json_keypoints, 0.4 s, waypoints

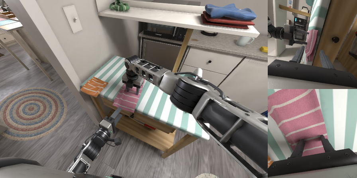R 516 79 874, 0 0 -100, -28 -96 0, 55. L 367 129 854, 94 -32 -12, -11 4 -99, 53. Base. Head 9 49. Camera 117 12 1355, 65 10 -75, 15 -99 0
{"right": {"points": [516.3, 79.0, 993.5, 526.5, 114.9, 873.5, 505.9, 43.1, 873.5]}, "left": {"points": [254.3, 168.5, 867.8, 362.8, 130.9, 817.5, 371.0, 128.1, 889.6]}, "base": [0.0, 0.0, 0.000], "head": [0.151, 0.849]}

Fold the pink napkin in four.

{"right": {"points": [516.1, 79.0, 991.6, 526.0, 115.1, 871.7, 505.5, 43.3, 871.6]}, "left": {"points": [266.8, 163.3, 867.3, 375.7, 126.9, 817.0, 383.8, 124.1, 889.1]}, "base": [0.2, 0.0, 0.000]}
